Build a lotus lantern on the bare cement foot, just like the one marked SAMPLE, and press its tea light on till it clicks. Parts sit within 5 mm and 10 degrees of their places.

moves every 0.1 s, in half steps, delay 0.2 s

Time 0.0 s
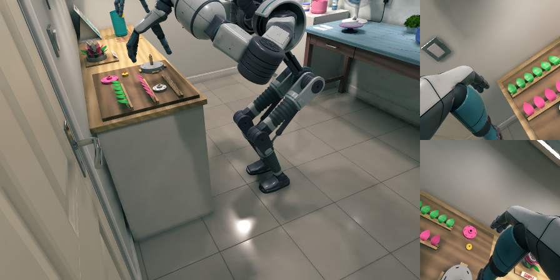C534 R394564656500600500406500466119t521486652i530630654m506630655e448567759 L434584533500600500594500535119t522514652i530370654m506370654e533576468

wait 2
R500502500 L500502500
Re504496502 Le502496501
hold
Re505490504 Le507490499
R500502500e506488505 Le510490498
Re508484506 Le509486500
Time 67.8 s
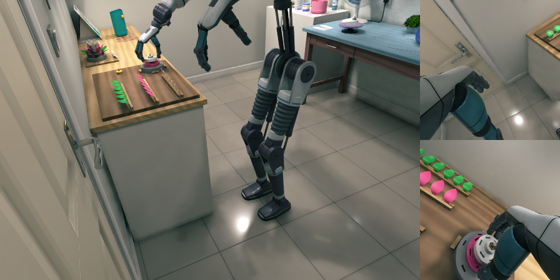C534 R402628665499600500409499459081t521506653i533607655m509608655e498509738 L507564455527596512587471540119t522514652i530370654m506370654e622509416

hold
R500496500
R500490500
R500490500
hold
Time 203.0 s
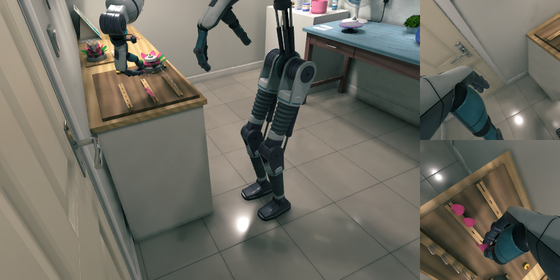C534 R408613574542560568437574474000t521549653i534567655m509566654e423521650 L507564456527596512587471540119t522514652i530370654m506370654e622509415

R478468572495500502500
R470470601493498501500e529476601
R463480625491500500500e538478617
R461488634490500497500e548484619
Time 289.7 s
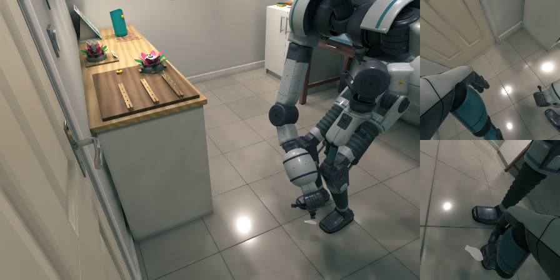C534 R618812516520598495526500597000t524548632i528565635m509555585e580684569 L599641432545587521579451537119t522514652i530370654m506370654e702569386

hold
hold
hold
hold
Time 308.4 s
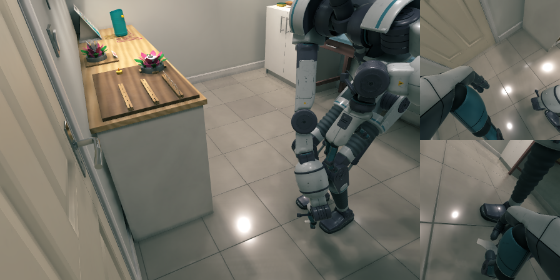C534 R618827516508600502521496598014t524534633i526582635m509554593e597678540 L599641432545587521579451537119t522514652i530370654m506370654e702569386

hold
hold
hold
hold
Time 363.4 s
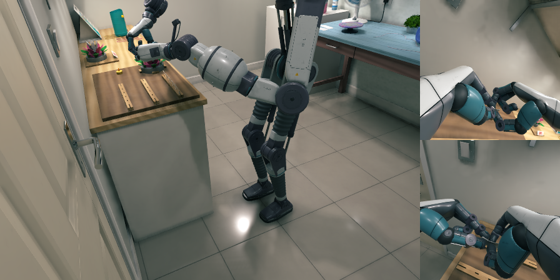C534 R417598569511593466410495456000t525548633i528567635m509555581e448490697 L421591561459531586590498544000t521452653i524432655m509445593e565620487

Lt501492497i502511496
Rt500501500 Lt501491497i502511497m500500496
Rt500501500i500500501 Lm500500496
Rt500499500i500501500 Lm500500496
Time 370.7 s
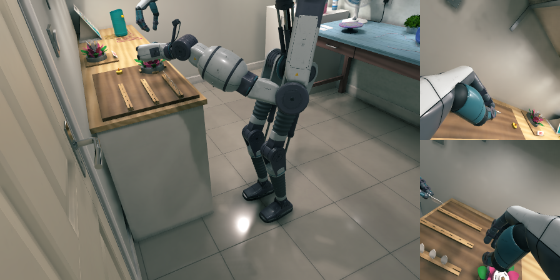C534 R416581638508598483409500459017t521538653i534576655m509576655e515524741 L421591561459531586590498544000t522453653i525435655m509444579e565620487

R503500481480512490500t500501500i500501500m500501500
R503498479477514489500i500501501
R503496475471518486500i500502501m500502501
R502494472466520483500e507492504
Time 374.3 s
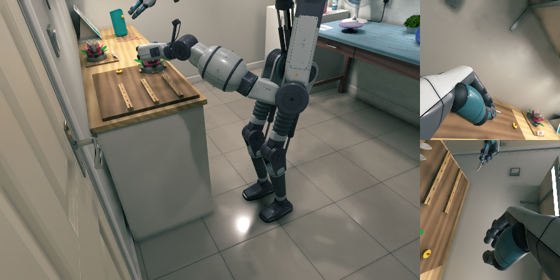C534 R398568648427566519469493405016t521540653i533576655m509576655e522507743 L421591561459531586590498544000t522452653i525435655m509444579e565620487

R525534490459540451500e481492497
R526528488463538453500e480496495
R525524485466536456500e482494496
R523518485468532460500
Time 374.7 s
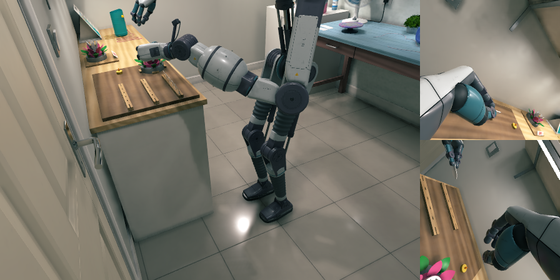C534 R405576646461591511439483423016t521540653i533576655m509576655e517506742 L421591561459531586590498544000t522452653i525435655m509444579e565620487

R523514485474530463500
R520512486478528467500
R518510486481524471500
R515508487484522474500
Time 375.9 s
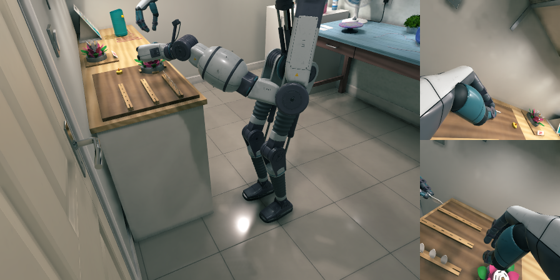C534 R416581638508598484409500458016t521540653i533576655m509576655e512504741 L421591561459531586590498544000t522452653i525435655m509444579e565620487

hold
L500500500502500501500
L498502499507504504500
L498504499513508509500e505486467
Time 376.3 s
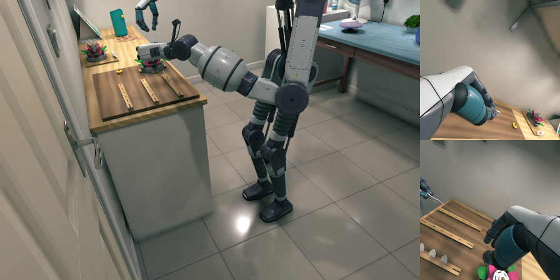C534 R415581638507598484409500458016t521540653i533576655m509576655e512504741 L421591561459531586590498544000t522452653i525435655m509444579e565620487

L498506499524514514500
R501500498 L496508498531520518500
L497510496529518514500
L497506492520510510500
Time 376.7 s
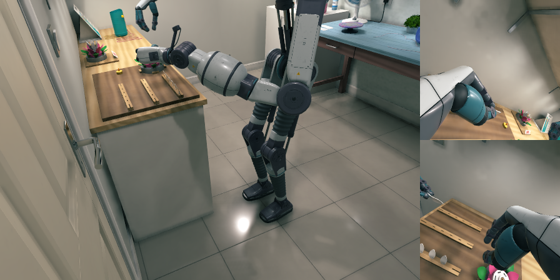C534 R416581638507598484409500458016t521540653i533576655m509576655e512504741 L421591562466514593594500535000t522452653i525435655m509444579e565615476

L500504500514508507500
L499502502512508508500
L496502503512508508500
L496506498513508506500
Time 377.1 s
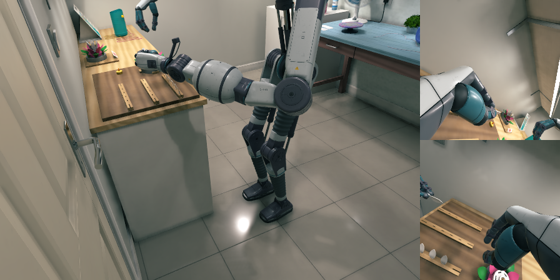C534 R416581638507598484409500458016t521540653i533576655m509576655e512504741 L421591562472501596596503528000t522452653i525435655m509444579e558605461

L496508494513508506500e419388416
L496506494513508506500e422398437
L499504497509508504500
hold
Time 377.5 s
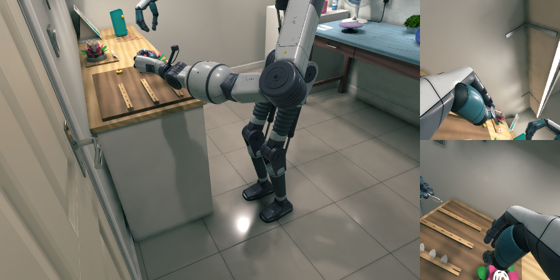C534 R416581638507598484409500458016t521540653i533576655m509576655e512504741 L420592561476490597597505524000t522452653i525435655m509444579e544585445

hold
hold
R495496488493500496500
R486494473484496492500
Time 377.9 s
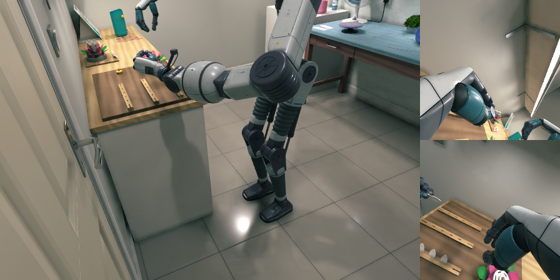C534 R416581638507598484409500458016t521540653i533576655m509576655e512504741 L420592561479488597597506522000t522452653i525435655m509444579e540581443

R476492453471494486500
R467490435460490482500
R463490426454490480500
R463488422452490479500
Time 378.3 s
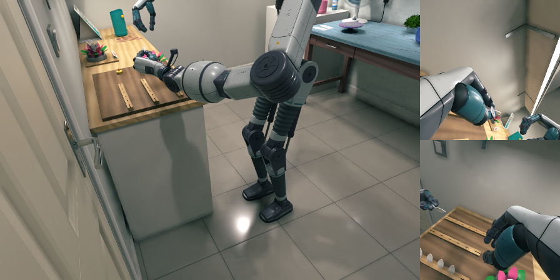C534 R412579628517593467411500454016t521540653i533576655m509576655e505506739 L420592561479489597597506522000t522452653i525435655m509444579e540581443

R465488422452490479500
R465488427454490480500
R468494429459492480500
R473498427460492481500
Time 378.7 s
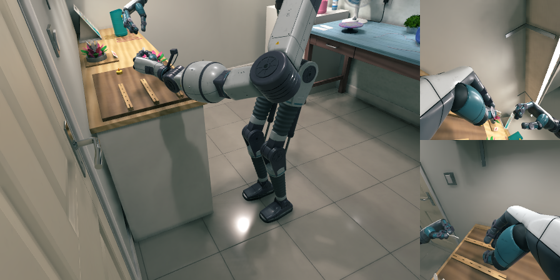C534 R405576611534574441415497448016t521540653i533576655m509576655e490510733 L420592561479489597597506522000t522452653i525435655m509444579e540581443

R482504431467494486500
R497512443478496491500
R511520454489500495500
R521524461 L502498501
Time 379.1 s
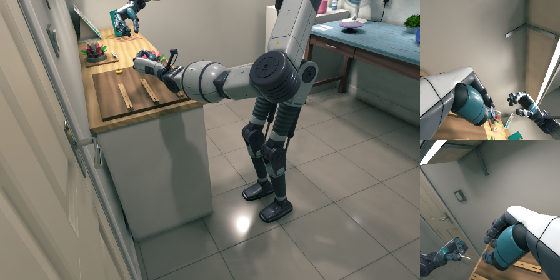C534 R402576597544555429417494444016t521540653i533576655m509576655e477514726 L420592561479489597597506522000t522452653i525435655m509444579e540581443

R524526465498500499500e485502490
R524526465
R520526463
R521526466 Lt502489497
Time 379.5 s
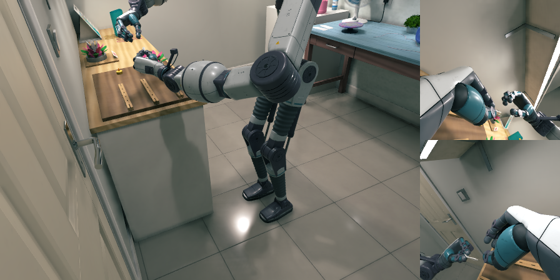C534 R406581589544553428417494445016t521540653i533576655m509576655e473515723 L420592561479489597597506522000t522452653i525435655m509444579e540581443

R519520471
R512514479e495514496
R507510490
hold
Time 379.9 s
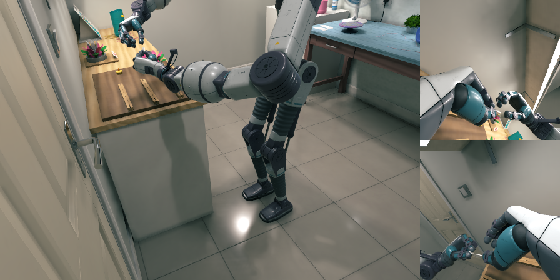C534 R410585583544553428417494445016t521540653i533576655m509576655e471518721 L420592561479488597597506522000t522452653i525435655m509444579e540581443

R500500500
hold
hold
R504500500499504506500
R509498500497506510500
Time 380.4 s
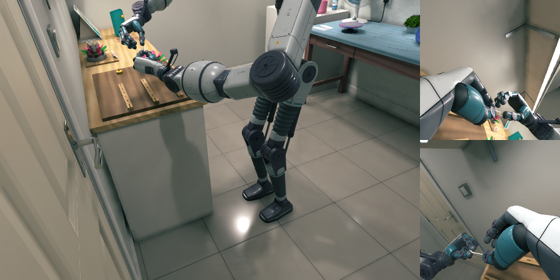C534 R410586583544553428417494445016t521540653i533576655m509576655e471519721 L420592561479488597597506522000t522452653i525435655m509444579e540581444

R512498499497506510500
R509498500498504508500
R509500500498504508500
R507498499496504507500
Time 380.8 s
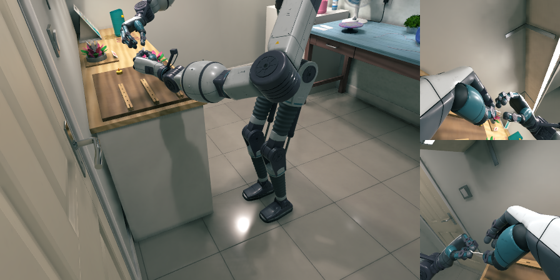C534 R412586583538555426416488448016t521540653i533576655m509576655e474519723 L420592561479489597597506522000t522452653i525435655m509444579e540581443

R507500499496504507500
R507498499496504507500
R506500501498504508500
R508502497499504506500 L500500500502500501500
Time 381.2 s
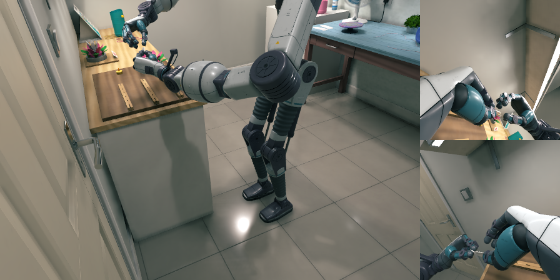C534 R413585582534555424415483450016t521540653i533576655m509576655e477523725 L420592561479489597597506522000t522452653i525435655m509444579e540581443

R510506489499504506500 L500500500
R511510483
R510514480499500502500e502532496
R506514478e497534492
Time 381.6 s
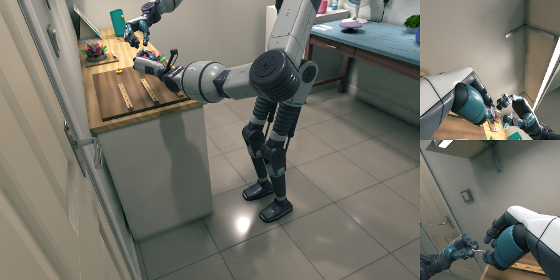C534 R415586581529556423415479453016t521540653i533576655m509576655e479526725 L420592561479488597597506522000t522452653i525435655m509444579e540581444

R508518479
R504508482
R506510487
R504506493
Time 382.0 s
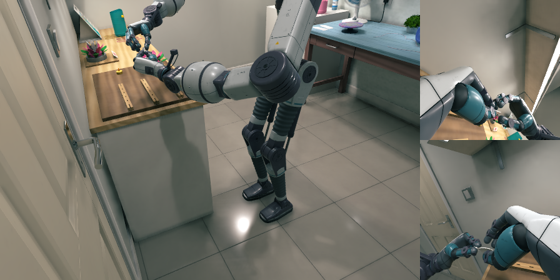C534 R416589577529556422415478453016t521540653i533576655m509576655e478531724 L420592561479488597597506522000t522452653i525435655m509444579e540581444

hold
R500500500
hold
Ri500498500m500498500
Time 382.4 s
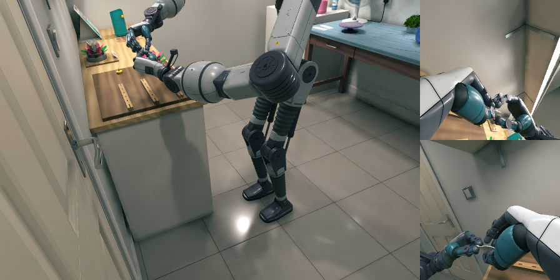C534 R417590576529556422415478453016t521540653i533576655m509576655e478532723 L420592561479488597597506522000t522452653i525435655m509444579e540581444

Rt500504501i500494500m500495500
Ri500494500m500494500
Rt500505500i500493500m500494500
Rt500506500i500493500m500494500
Rt500506499i500494499m500494499
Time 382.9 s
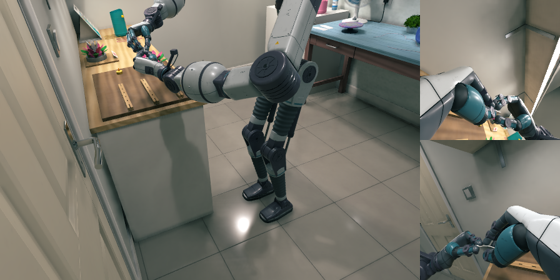C534 R417590576529556422415478453006t522544654i533570655m509570655e478532723 L420592561479488597597506522000t522452653i525435655m509444579e540581444

Rt500505499
Rt500502499i500497499m500499499
Rt500506498i499495499m500498499
hold
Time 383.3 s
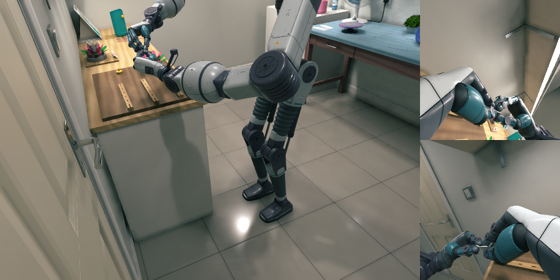C534 R417590576529556422415478453000t522547653i534566655m509566655e478532723 L420592561479488597597506522000t522452653i525435655m509444579e540581444

hold
Lt503491497i501506498
Lt501496499i500503499
Lt500501500i500499500
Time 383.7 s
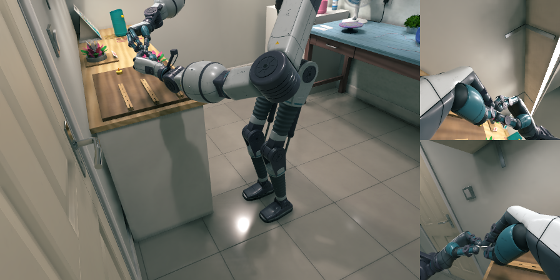C534 R417590576529556422415478453000t521547653i534565655m509566654e478532723 L420592561479488597597506522000t522452653i525435655m509444579e540581444

hold
Li500498501
Lt501499500
Lt500501500i499496501
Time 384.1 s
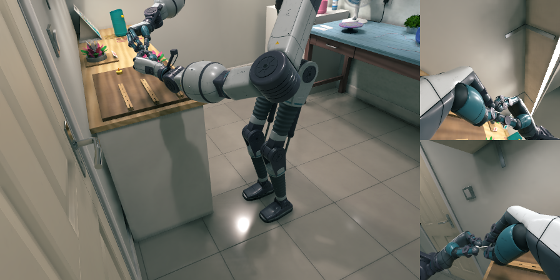C534 R417590576529556422415478453000t521547653i534564655m509566655e478532723 L420592561479488597597506522000t521455654i525436655m509444579e540581444

Lt501505499i499491500m500501503
Lt501510499i499490499m500501507
Lt501512499i498485500m500500507
Lt500511500i498489500m500500503
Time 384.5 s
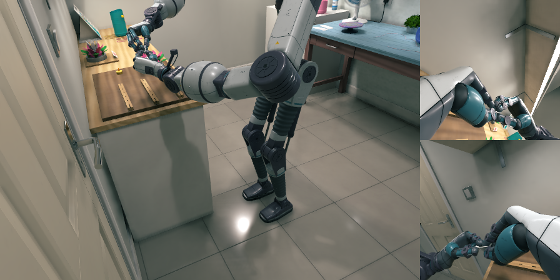C534 R417590576529556422415478453000t521547653i534564655m509566655e478532723 L420592561479488597597506522003t522460653i525428655m509445582e540581444

Lt500506501m500500503
Lt500501500
Lt500498500m500500503
Lm500500503
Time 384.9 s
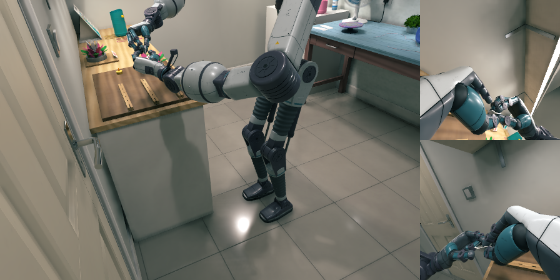C534 R417590576529556422415478453000t521547653i534564655m509566655e478532723 L420592561479488597597506522018t522470653i523417655m509445587e540581444

hold
Lm500500503
Rt502506498
Lm500500502
hold
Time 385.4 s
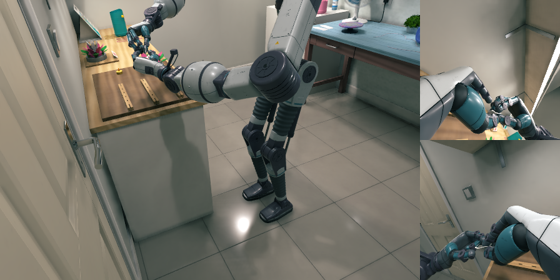C534 R417590576529556422415478453000t521547653i534564655m509566655e478532723 L420592561479488597597506522016t522468653i523417655m509445591e540581444

L501500494
L503502486
L506504474
L510506462
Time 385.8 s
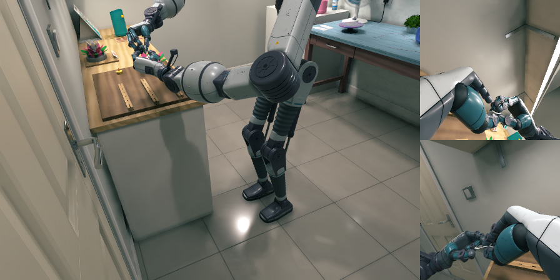C534 R417590576529556422415478453000t522548653i534564655m509566655e478532723 L420592560479488597597506522016t522468653i523417655m509445592e540580443

L512506448
L513508437
L516508427498500499500
L520508418
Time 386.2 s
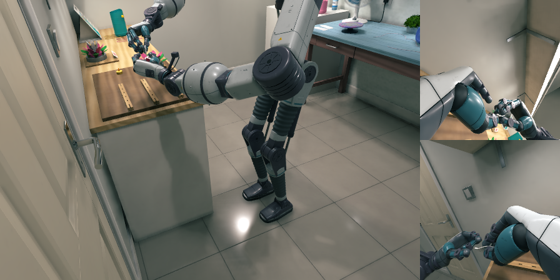C534 R417590576529556422415478453000t522548653i534564655m509566655e478532723 L422593552478488597597506522016t522468653i523417655m509445592e543574437

L532500416491502496500
L546490416482502491500
L559474415471502486500
L573468420462502482500
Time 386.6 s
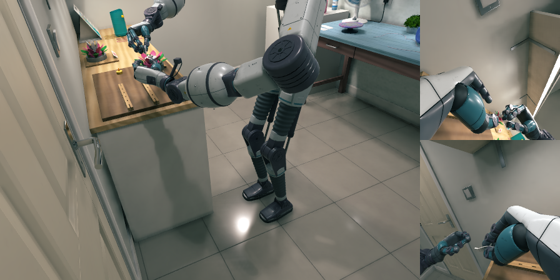C534 R417590576529556422415478453000t522548653i534564655m509566655e478532723 L428594535478493597597505522016t522468653i523417655m509445592e552562426

L569466431464502482500
L558472446470504483500
L546478456472504484500
L540478459475504488500e528398474
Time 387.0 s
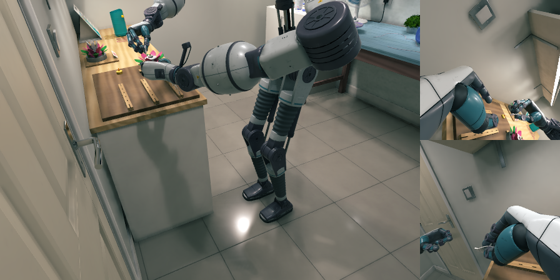C534 R417590575529556422415478453000t522548653i534564655m509566655e478532723 L442589519479517596598498522016t522468653i523417655m509445592e567540414

L535482466478504489500
L532484471482502491500
L528482474482502491500
L528486474482502491500
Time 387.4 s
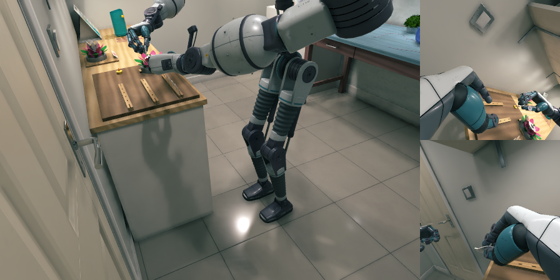C534 R417590576529556422415478453000t522548653i534564655m509566655e478532723 L450586511482534592597493522016t522468653i523417655m509445592e574523410

L526484475482504491500
L526488475485502490500
L524488478484502492500
L524490478484502492500
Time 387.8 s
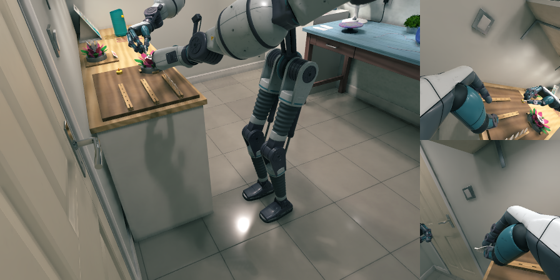C534 R417590576529556422415478453000t522548653i534564655m509566655e478532723 L456583505485545588597490522016t522468653i523417655m509445592e576506409

L524488478486504493500
L520488478488502492500
L513494486492502494500e496454509
Rt500506498m499497498 L504498495495502497500e498478504
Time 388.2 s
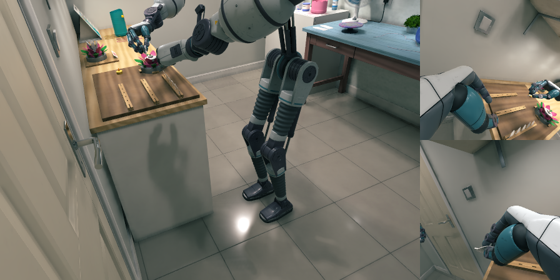C534 R417590576529556422415478453000t522548653i534564655m509566655e478532723 L461581500487554583597487523016t522468653i523417655m509445592e577491410

L503502499496502498500e497492501
hold
hold
hold
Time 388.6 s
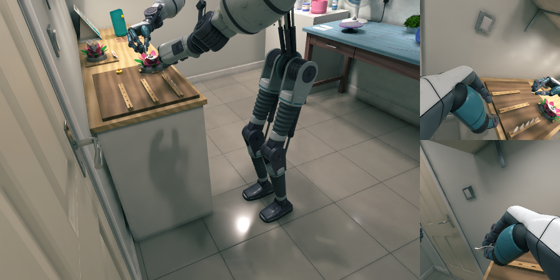C534 R417590576529556422415478453000t522548653i534564655m509566654e477532723 L463581499489557582596486523016t522468653i523417655m509445592e577489410

R501500507506500501500
R501502512512500503500 L500502500
R499498515514500503500
R503502517515500501500e498464504
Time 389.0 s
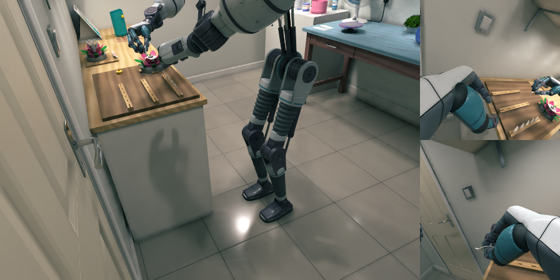C534 R417590577528558424415479452000t522548653i534564655m509566654e477528724 L462581499489557582596486523016t522468653i523417655m509445592e577488410

R500498518514500503500
R502500519516500503500
R502502519517500502500
R500500518517500502500
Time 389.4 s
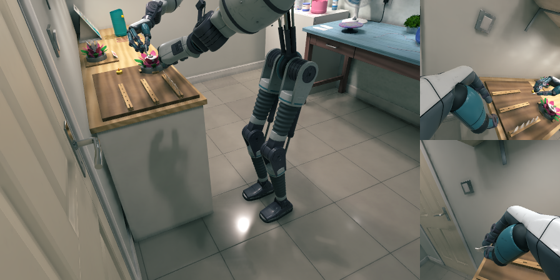C534 R417591580527566430415482450000t522548653i534564655m509566654e477521725 L462581499489557582596486523016t522468653i523417655m509445592e576488411

R501500516514500503500
R501500516514500503500
R500500518517498502500
R502502532531498504500
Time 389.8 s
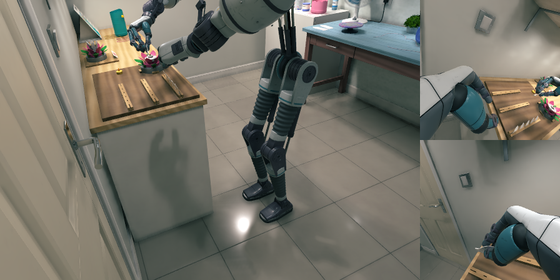C534 R417591584526574438415486449000t522548653i534564655m509566654e478518726 L462581499489557582596486523016t522468653i523417655m509445592e576488411

R503502553550498507500
R503502566564500511500
R504504569568500511500
R503506571570500512500
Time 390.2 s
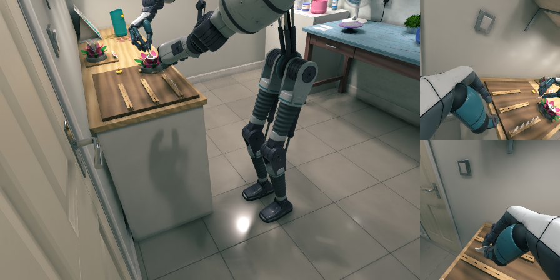C534 R417592593524588460416498446000t522548653i534564655m509566654e480515727 L462581499489557582596486523016t522468653i523417655m509445592e577488411

R503508571571498510500t501505499i499496498m500498500
R504510569571498510500
R505512567572498508500
R505512567569498509500
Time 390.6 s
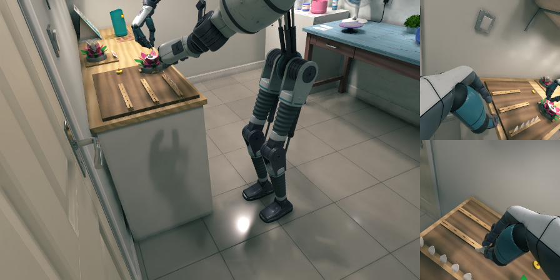C534 R418594610516599506415516449000t522547653i534564655m509566655e476516725 L462581499489557582596486523016t522468653i523417655m509445592e576488411

R507512563565498508500
R507512550555498507500e457522465
R505510536540498504500
R504504520524500501500
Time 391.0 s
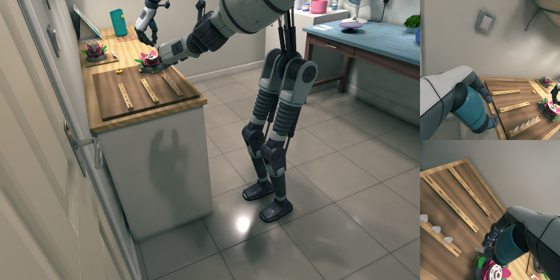C534 R418596626509587549414532460000t522547653i534564655m509566655e468521718 L462581499489557582596486523016t522468653i523417655m509445592e576488411

R504502506
hold
hold
hold
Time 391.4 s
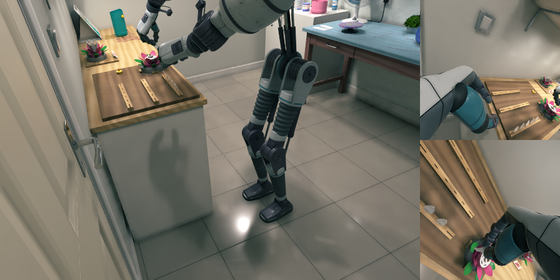C534 R419596630508580560413535465000t522547653i534564655m509566655e465523716 L462581499489557582596486523016t522468653i523417655m509445592e576488411

R500502500500498500500
R499502502500502500500
R499502506500510500500
R496502513497522501500
R490502524496538503500
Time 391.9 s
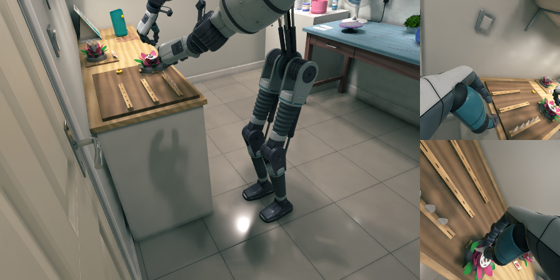C534 R419597630509579560413536466000t522547653i534564655m509566655e465523716 L462581499489557582596486523016t522468653i523417655m509445592e577488410

R488502534496552503500
R486502538495560502500
R487502540494562504500
R487502540496564505500
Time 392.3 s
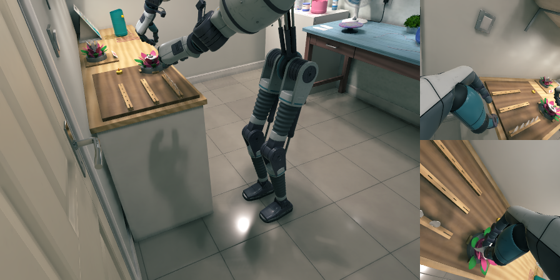C534 R418597635525581553406534492000t522547653i534564655m509566655e466523716 L462581499489557582596486523016t522468653i523417655m509445592e577488410

R489502541497564505500
R489502541497562505500m500497498
R490502544497562505500
R490502542499562506500
